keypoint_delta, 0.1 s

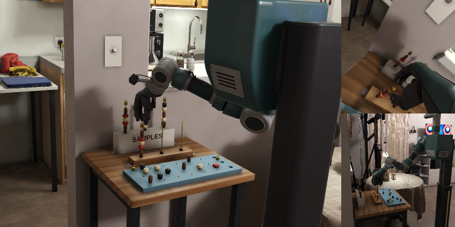R -78 405 1385, -3 100 4, -51 -5 86, 27, tips 15 26 125, 24 68 125, 7 68 125, -10 40 66, -21 39 59. Base. Camera 574, 1 26 96, 100 -5 0

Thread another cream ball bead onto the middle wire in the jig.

R511489482496501503504501497t500500500i500500500m500500500r500500500l500500500 B500500500
